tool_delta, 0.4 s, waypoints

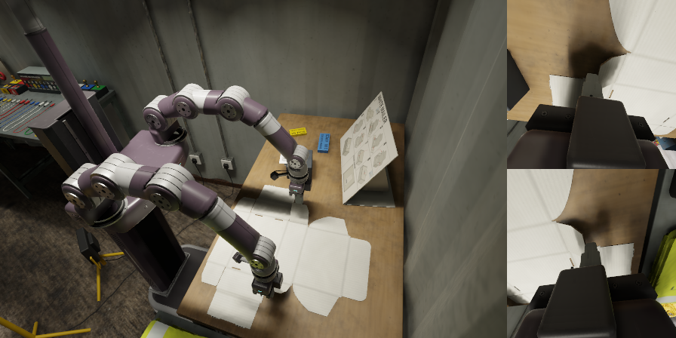R -65 866 388, 0 100 -1, -35 -1 -94, 0. L 66 867 740, 0 100 1, -35 1 -94, 0. Base. Camera 928, -9 67 73, 99 13 0

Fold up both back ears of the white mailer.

R500528542501500498501 L500473542499500500500 B500500500
